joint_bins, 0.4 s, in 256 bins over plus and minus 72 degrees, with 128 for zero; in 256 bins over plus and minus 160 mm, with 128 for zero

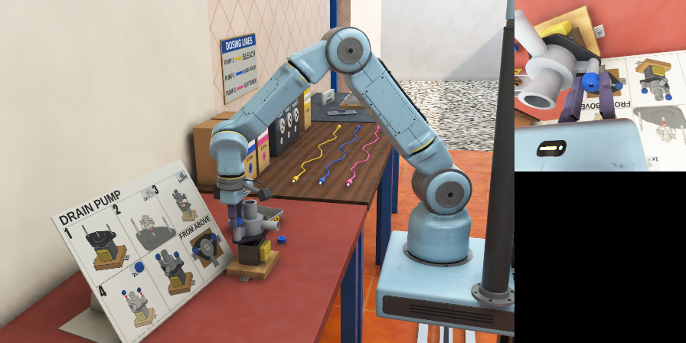R joints -21 30 6 102 -19 56 17, 514 216 150, 1 0 -100, 5 100 0, 23. Torso joints 545. Base. Camera 51 1283 643, 33 -89 -30, -94 -33 -5

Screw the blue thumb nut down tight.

113 129 104 126 144 128 202 0 128 128 128 128
